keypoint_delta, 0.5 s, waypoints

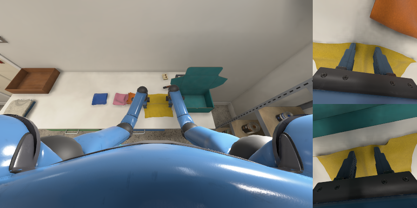R 125 847 436, 0 100 0, 0 0 -100, 42. L -102 859 431, 0 100 0, 0 0 100, 42. Base. Head 0 63. Camera 872, 0 89 46, 100 0 0

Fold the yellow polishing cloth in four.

R500510501500499500500499500 L500503500500499495500499504 B500500500
